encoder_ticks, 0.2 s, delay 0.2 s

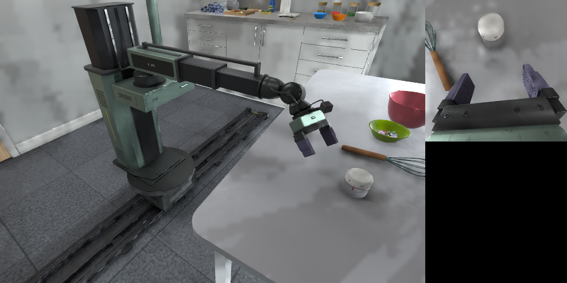R joints 1 155 155 -23 -46 31, 886 -63 70, 69 -29 -66, -39 -92 0, 94. Torso joints 471. Camera 963 -703 496, -49 65 -58, 81 59 -2
2057,155,155,1786,1525,2404,94,471

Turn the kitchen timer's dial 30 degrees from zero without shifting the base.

done
